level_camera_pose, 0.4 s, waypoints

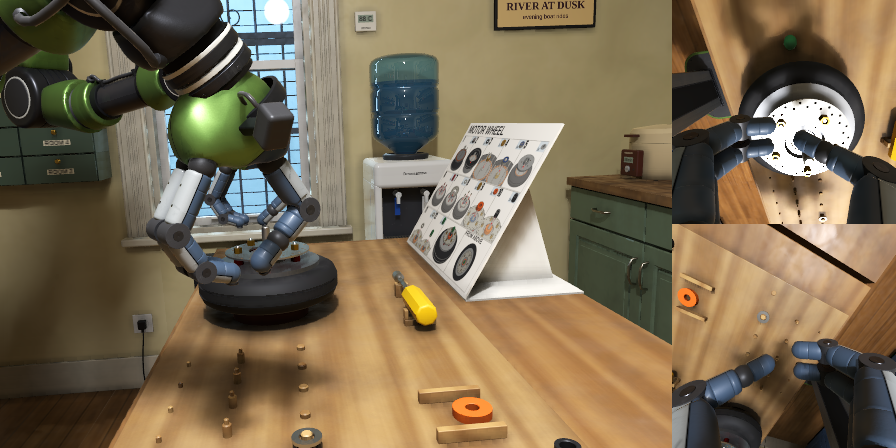R -76 115 414, 0 100 0, -81 0 -59, 16, tips 0 -17 130, 12 16 131, -12 16 131. L -131 150 818, 0 100 0, 99 0 -16, 16, tips 0 17 129, 12 -16 131, -12 -16 131. Base. Camera 284, -1 18 98, 100 4 0
R481529353500600500419500441016t500500500i500500500m500500500 L467537454500600500599500484016t500500500i500500500m500500500 B500500500

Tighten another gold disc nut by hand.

Rt500501500 L470534447500600500593500537017t500500499
